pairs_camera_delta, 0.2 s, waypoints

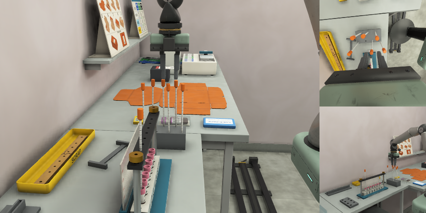R 30 -94 982, 1 96 29, 100 2 -9, 26. Camera 442, 0 -95 -30

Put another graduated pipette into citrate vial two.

position x=+0 y=-1 z=+2 rotation rx=+0.1 ry=+0.1 rz=+0.0
